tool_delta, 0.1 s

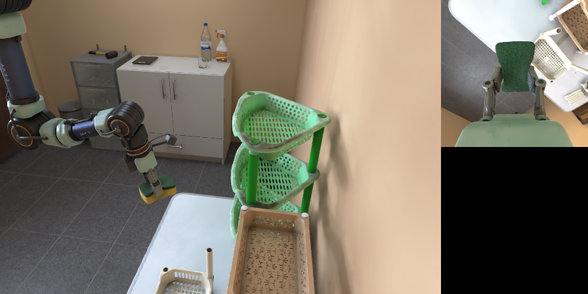R -194 576 732, 17 98 12, 57 0 -82, 47. Base. Camera 804, 0 52 86, 100 0 0

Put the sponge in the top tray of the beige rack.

R517553490497500513498 B500500500
